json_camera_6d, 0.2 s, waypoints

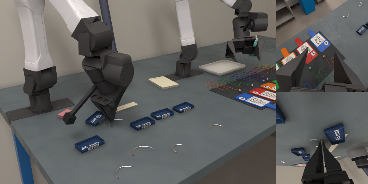R -78 73 770, 28 59 76, -81 -29 52, 5. L 386 -120 946, -3 93 -38, -98 5 21, 75. Camera 381, 1 -92 -39
{"right": {"position": [-0.078, 0.073, 0.770], "rotation": [-0.524, 0.753, -0.398, -0.806, -0.286, 0.519], "gripper": 0.005}, "left": {"position": [0.386, -0.120, 0.946], "rotation": [-0.215, -0.375, -0.902, -0.976, 0.051, 0.211], "gripper": 0.075}}

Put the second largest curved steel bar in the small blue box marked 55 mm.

{"right": {"position": [-0.083, 0.071, 0.772], "rotation": [-0.531, 0.749, -0.396, -0.807, -0.304, 0.506], "gripper": 0.022}, "left": {"position": [0.386, -0.120, 0.946], "rotation": [-0.215, -0.375, -0.902, -0.976, 0.051, 0.211], "gripper": 0.075}}
